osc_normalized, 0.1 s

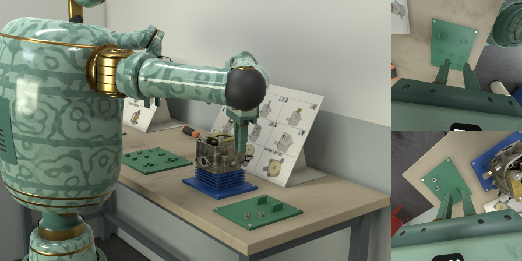R 394 -298 176, 1 1 -100, 34 94 1, 22. L 394 149 212, 0 1 -100, -100 0 0, 30. Base. Camera -551 -1404 606, 57 78 -26, 81 -58 1

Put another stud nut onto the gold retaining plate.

[-0.050, -0.093, -0.127, 0.000, -0.006, 0.242, 0.60, 0.000, 0.000, 0.000, 0.000, 0.000, 0.000, 0.45, 0.000, 0.000, 0.000]
